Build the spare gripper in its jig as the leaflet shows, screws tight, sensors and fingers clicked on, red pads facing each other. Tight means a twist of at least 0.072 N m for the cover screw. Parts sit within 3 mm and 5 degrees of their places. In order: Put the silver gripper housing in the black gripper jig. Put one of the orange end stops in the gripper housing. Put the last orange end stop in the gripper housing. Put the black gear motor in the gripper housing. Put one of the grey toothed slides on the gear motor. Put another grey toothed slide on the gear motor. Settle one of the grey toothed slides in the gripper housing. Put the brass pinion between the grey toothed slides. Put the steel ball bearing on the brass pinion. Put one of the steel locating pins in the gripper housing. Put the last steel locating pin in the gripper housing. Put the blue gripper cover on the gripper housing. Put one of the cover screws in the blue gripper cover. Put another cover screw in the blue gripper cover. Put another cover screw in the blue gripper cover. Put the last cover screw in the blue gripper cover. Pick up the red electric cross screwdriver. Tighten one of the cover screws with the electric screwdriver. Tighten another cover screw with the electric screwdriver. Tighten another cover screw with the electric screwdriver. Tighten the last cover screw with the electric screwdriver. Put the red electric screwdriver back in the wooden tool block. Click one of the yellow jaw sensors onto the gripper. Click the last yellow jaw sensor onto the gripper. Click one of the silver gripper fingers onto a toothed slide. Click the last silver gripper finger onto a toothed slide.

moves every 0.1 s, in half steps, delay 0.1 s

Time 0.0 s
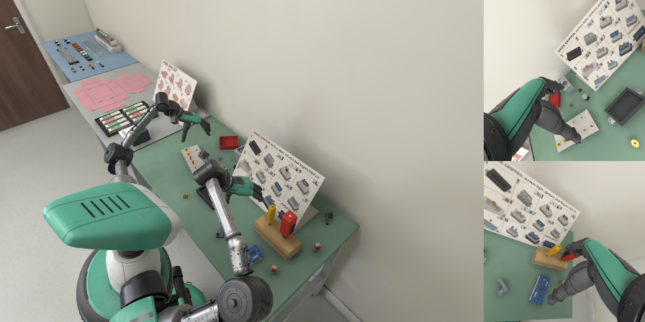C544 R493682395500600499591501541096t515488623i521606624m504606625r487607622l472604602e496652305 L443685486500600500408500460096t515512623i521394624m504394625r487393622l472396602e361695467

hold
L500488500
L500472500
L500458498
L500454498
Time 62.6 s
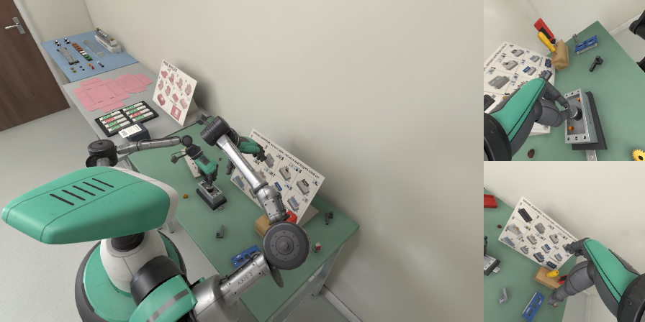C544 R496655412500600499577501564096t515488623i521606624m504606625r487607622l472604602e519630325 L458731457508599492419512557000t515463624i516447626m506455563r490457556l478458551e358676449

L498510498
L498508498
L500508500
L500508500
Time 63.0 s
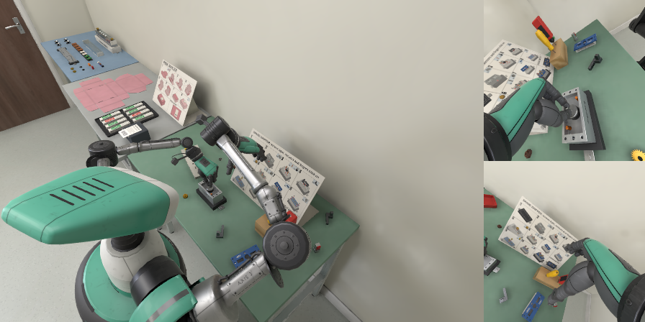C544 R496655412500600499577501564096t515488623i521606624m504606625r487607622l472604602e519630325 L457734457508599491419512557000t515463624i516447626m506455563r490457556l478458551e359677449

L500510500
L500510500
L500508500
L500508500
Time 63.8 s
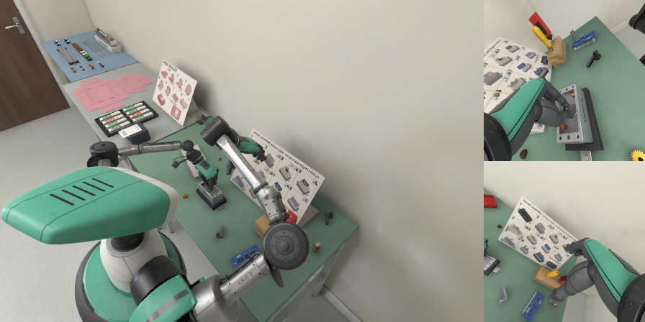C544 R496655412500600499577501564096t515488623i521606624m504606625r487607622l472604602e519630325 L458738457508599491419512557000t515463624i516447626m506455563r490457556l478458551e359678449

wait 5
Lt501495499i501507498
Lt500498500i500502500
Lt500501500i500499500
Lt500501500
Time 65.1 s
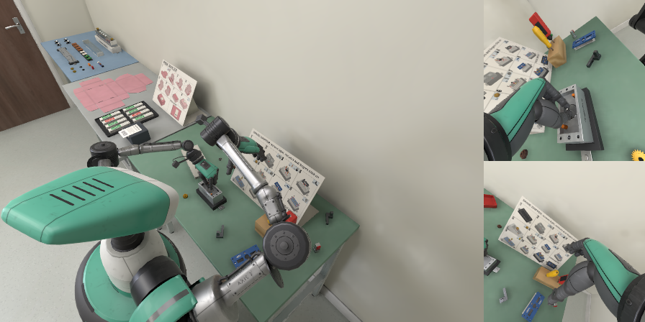C544 R496655412500600499577501564096t515488623i521606624m504606625r487607622l472604602e519630325 L458738457508599492419512557000t515466624i516447626m506455563r490457556l478458551e359678449

Lt500502501i499491498r500501503l500501503
Lt500499501i499497500r500501506l501501505
Lt500497500i500501501m500500502r500501505l500501503
Lt500498500m500500502r500500504l500500503
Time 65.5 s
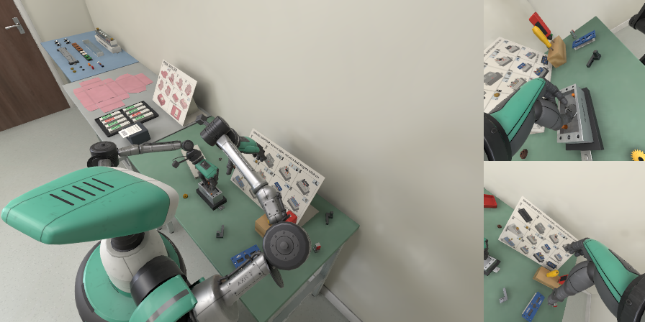C544 R496655412500600499577501564096t515488623i521606624m504606625r487607622l472604602e519630325 L457738457508599492419512557007t515469624i515437625m506456569r490459562l479460556e359678449

Li500502500m500500502r500500502l500500502
Lm500500502r500500502
L500496500m500500502l501500501
L500480500m500500502l501500501
L502462494500502500500t500504500i499496500m500500502
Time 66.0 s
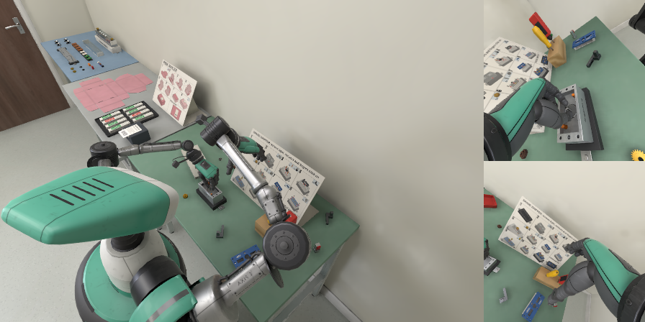C544 R496655412500600499577501564096t515488623i521606624m504606625r487607622l472604602e519630325 L457737457508599491419512557005t515468624i515439625m507456572r490460565l479460558e359678449

L506454472502514502500t500506500i499494500m500500502
L513458444504528502500
L521474416504540502500i500497500
L525490396504550504500
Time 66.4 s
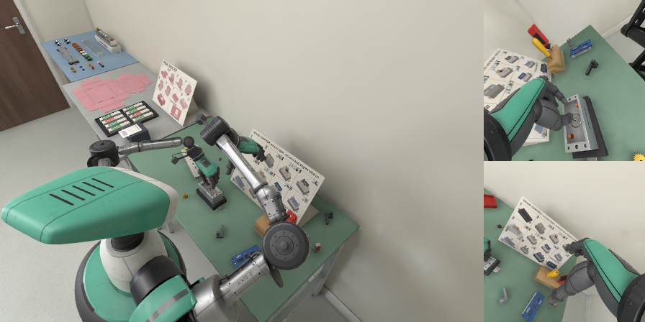C544 R495655412500600499577501564096t515488623i521606624m504606625r487607622l472604602e519630325 L459729451507599493425510566012t515473624i515434625m507456574r490460566l479460559e360677449

L527500390506556504500i500499500
L529502390506556504500
L527510392504554502500e578536509
L523518396504552502500e580532503
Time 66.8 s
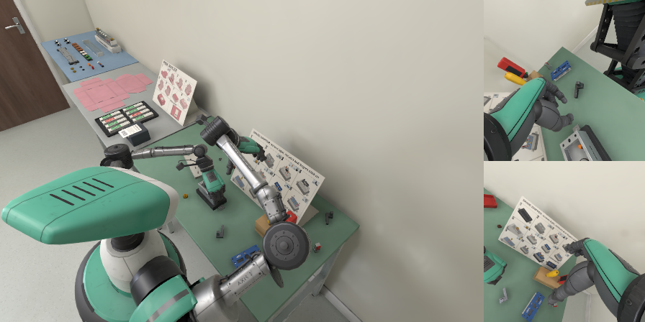C544 R496655412500600499577501564096t515488623i521606624m504606625r487607622l472604602e519630325 L465729425501600496461504592014t515474624i515433625m507456574r490459566l479460559e377687452

L519526410506548502500e576532497
L517532424506542500500
L513536442504532500500
L510536460502522500500
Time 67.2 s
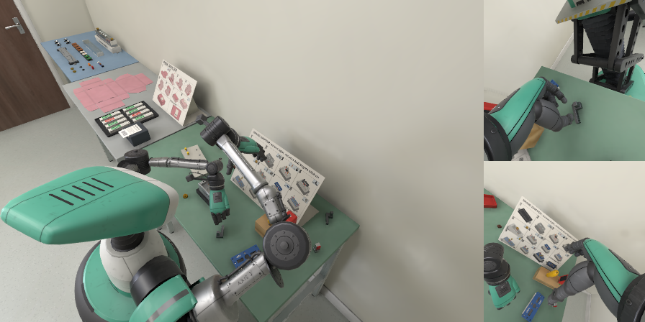C544 R496655412500600499577501564096t515488623i521606624m504606625r487607622l472604602e519630325 L468734409500600500491500600014t515474624i515433625m507456574r490459566l479460559e389692451

L504534480500512500500
L500528492
L498514498
hold
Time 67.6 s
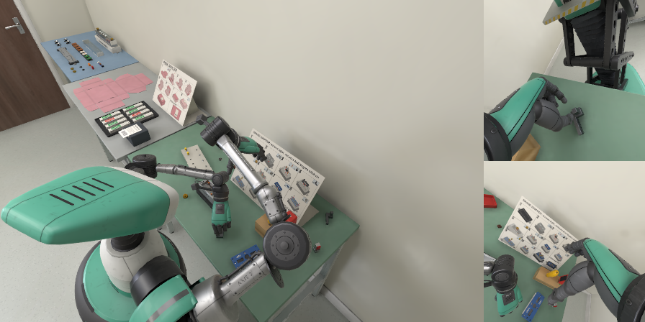C544 R496655412500600499577501564096t515488623i521606624m504606625r487607622l472604602e519630325 L469742403499600500502500600014t515474624i515433625m507456574r490459566l479460559e394696449

L500500500
hold
L500500500
L498504502
L496510504500502498500
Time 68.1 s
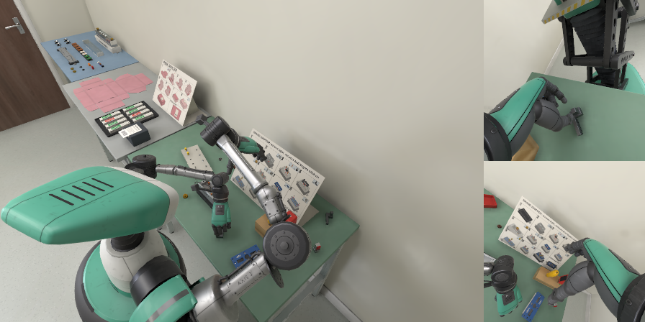C544 R496655412500600499577501564096t515488623i521606624m504606625r487607622l472604602e519630325 L469742403500600500501500600014t515474624i515433625m507456574r490459566l479460559e394696449

L498520504
L500526502
L500526500
L498522498t500496500i500503500
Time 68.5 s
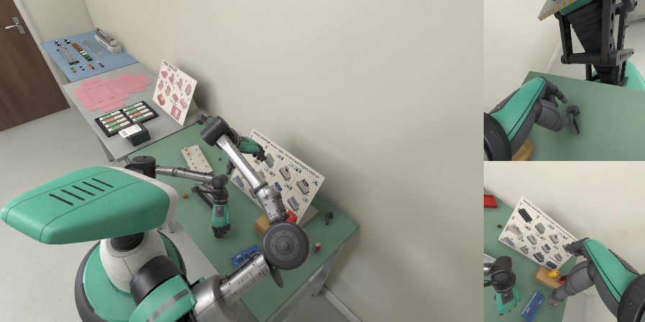C544 R496655412500600499577501564096t515488623i521606624m504606625r487607622l472604602e519630325 L469747404500600500502500600014t515474624i515433625m507456574r490459566l479460559e393698449

Lt500495500i500505500
L500502500t500495500
Lt500496500i500505500
Lt500496500i500505500
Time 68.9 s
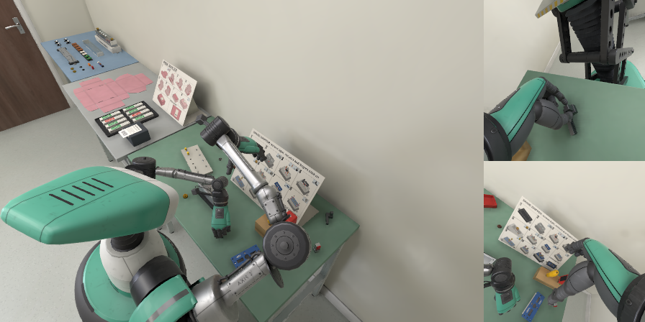C544 R496655412500600499577501564096t515488623i521606624m504606625r487607622l472604602e519630325 L469749404501600500502500600007t515469624i515437625m507456574r490459566l479460559e392699448

Lt500496500i501505500
Lt500496500i501505500
Lt500499500i500503500
Lt501492497i501509497m500500499r500500499
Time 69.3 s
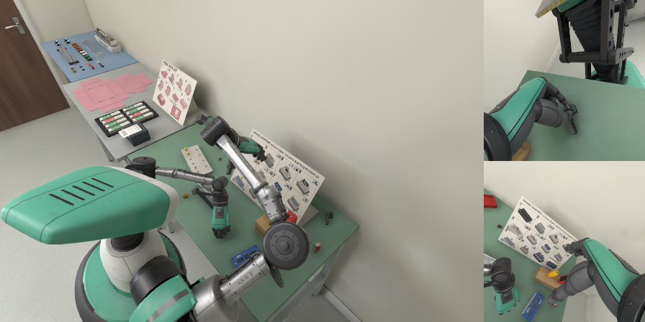C544 R496655412500600499577501564096t515488623i521606624m504606625r487607622l472604602e519630325 L469749404501600500502500600002t515466625i516442626m507456574r490459566l479460559e393699448

Lt502484494i503516493m500500497r500500497l500500498
L500496500t502478491i504520490
L500476502500498500500i503519492m500500497r500500497l501500497
L498452508500494500500m500500497r500500497
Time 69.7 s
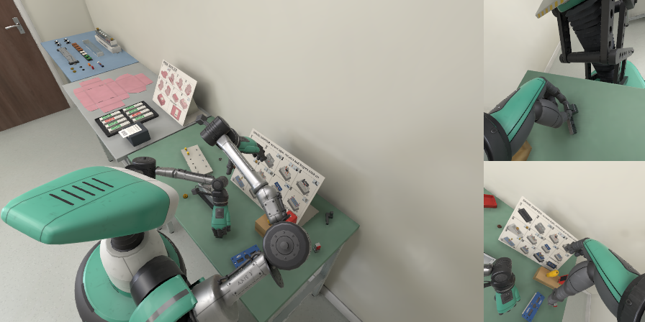C544 R496655412500600499577501564096t515488623i521606624m504606625r487607622l472604602e519630325 L469747404500600500501500600000t514464624i516443625m507456571r490460563l479460557e392698449

L496432526500484500500t503479492m500500497l501500498
L492420548498472500500i504520491m500500497r500500497l500500498
L489414572498462500500e448450519
L487422590500454500500t504480492m500500497r500499497l500500498
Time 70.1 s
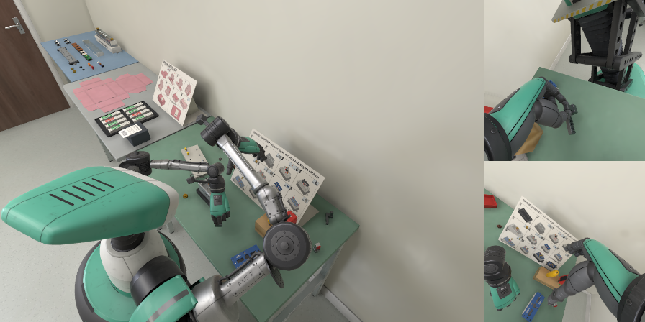C544 R496655412500600499577501564096t515488623i521606624m504606625r487607622l472604602e519630325 L468733411501600500487500599000t514464624i516443625m507456568r490460560l479460554e388693451

L485446604500452500500
L483472610500454500500m500500497r500499498l500499498
L483488608500460500500
L485496598500466500500
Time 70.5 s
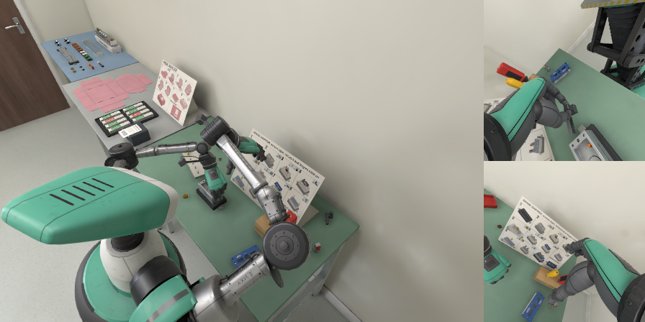C544 R496655412500600499577501564096t515488623i521606624m504606625r487607622l472604602e519630325 L464723437501600500451501587000t514464624i516443625m507456564r491459557l479459552e373683452

L487502582500472500500m500499498r499499499l500499499
L491508564502476500500
L494518538502486500500
L498522514
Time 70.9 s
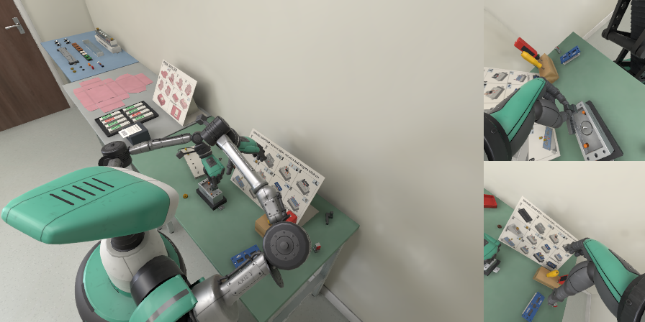C544 R496655412500600499577501564096t515488623i521606624m504606625r487607622l472604602e519630325 L462724450501600500437501578000t514464624i516443625m507455563r490458556l478459551e369681452

L500514502
L500504500
hold
L500500500500498500500
Lt505480493r500499499
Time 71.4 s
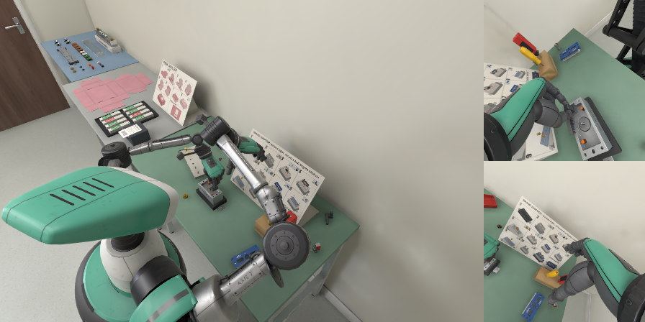C544 R496655412500600499577501564096t515488623i521606624m504606625r487607622l472604602e519630325 L462727451501600500437501577000t514464624i516443625m507455562r490458556l478458551e369682452

hold
L498498498
L498502498502498498500
L498506498502494496500
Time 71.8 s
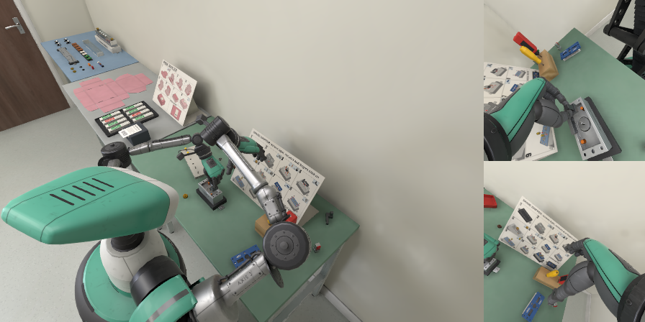C544 R496655412500600499577501564096t515488623i521606624m504606625r487607622l472604602e519630325 L462727451501600500436501577001t516465624i516444625m507455562r490457556l478458551e368682452

L498506498502492496500t502479491i503519492
L498506500502492496500
L498506500502492496500
L498506500502492498500
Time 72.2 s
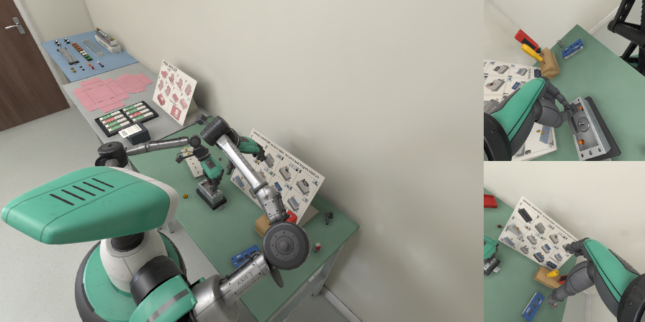C544 R496655412500600499577501564096t515488623i521606624m504606625r487607622l472604602e519630325 L462729451504600501432502573000t516464624i516443625m507455562r490457556l478458551e365680451

L498504500
L498504498
L500502498
L500502500
